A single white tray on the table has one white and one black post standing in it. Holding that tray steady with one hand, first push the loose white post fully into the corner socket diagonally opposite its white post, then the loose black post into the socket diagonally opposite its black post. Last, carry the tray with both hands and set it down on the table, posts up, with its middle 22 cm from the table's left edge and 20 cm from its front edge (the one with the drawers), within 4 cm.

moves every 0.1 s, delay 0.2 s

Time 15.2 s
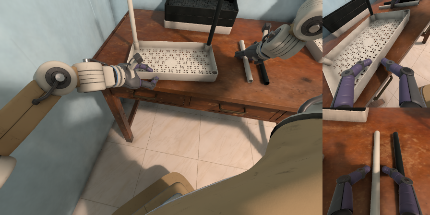C555 R588597383513571569598500482028t500477646i500522646e617515307 L491593353560551561554529421022t500520646i500481647e427558259

R500498499
Rt500504500i500496500 Lt500495500i500505500
Rt500504500i500496500 Lt500495500i500505500
Rt500504500i500496500 Lt500495500i500505500
Rt500504500i500496500 Lt500495500i500505500
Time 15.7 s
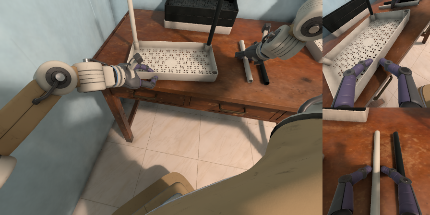C555 R587597383513571569598500482020t500481646i500518646e617515307 L491593353560551561554529421012t500515646i500486647e427558259

Rt500504500i500496500 Lt500497500i500505500
Rt500504499i500493498 Lt500498499i500503499
Rt500513494i500480491 Lt500495497i500508496
Rt500521489i500469482 Lt500492496i500512494
Rt500523488i500467481 Lt500492496i500513493
Rt500518492i500473487 Lt500492497i500513494
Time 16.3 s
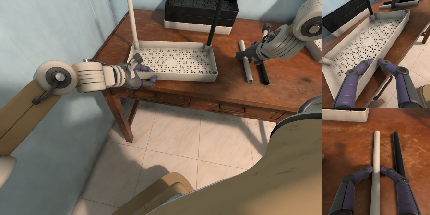C555 R587597383513571569598500482012t500486646i500514646e617515307 L491593353560551561554529421003t500510646i500490647e427558259

Rt500511496i500482493
Rt500510497i500484494
Rt500510496
hold
hold
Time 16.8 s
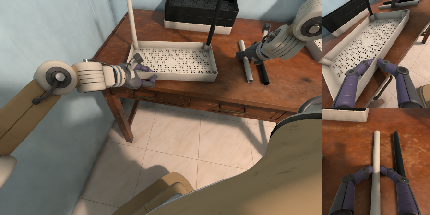C555 R587597383513571569598500482012t500486646i500514646e617515307 L491593353560551561554529421002t500509645i500491646e427558259

R494490495500503505500
R487481491499507512500
R482473488499511519500
R481472487498514522500t500513494i500480491
R481473487497515524500t500515493i500477489
